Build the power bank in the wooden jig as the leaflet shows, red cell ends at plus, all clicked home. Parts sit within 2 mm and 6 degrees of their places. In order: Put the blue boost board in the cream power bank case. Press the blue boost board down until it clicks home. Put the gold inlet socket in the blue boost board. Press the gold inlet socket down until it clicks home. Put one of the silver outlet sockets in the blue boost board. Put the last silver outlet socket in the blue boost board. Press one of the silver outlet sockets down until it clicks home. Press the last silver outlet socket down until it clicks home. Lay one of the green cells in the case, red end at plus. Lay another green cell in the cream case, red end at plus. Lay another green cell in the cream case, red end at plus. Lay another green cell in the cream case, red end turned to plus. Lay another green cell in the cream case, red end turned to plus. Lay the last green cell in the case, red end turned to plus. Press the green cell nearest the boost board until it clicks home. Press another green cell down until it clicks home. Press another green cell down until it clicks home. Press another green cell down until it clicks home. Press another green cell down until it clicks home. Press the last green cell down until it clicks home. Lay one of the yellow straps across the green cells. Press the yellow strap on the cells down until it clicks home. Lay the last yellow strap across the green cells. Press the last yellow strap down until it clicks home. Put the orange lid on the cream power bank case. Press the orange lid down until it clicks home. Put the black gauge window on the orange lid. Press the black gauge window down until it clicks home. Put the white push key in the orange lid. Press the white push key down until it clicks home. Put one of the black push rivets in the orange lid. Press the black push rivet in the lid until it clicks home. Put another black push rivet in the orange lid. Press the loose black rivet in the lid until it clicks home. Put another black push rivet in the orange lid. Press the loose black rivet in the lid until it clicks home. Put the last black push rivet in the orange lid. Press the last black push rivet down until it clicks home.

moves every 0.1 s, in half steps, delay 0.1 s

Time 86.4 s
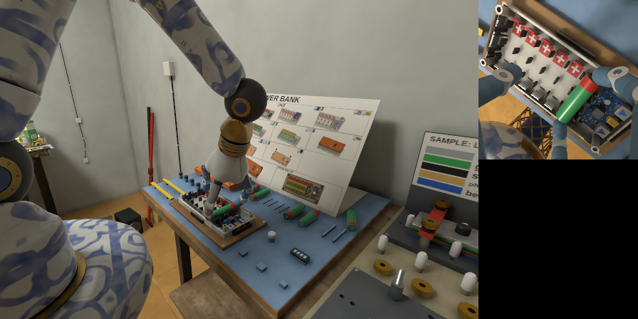C520 R486567374476593528561537430080t500450647i540526647m460525647e444451350

Ri502500500m499501500
Rm498501500
Ri502499500m498500500
R500498500i502499500m498499500
R500494500m498499500
R503488499
R520478500
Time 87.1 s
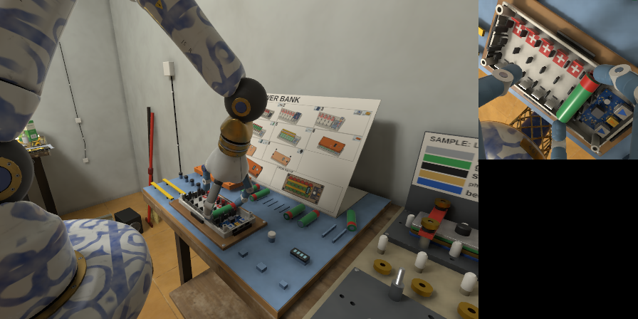C520 R486566374476593528561537430082t500450647i542525647m458525647e444450350

R544472500t500499500i501501500m499500500
R584480498
R617492497i502501500m498501500
R632500498t500499500m499501500
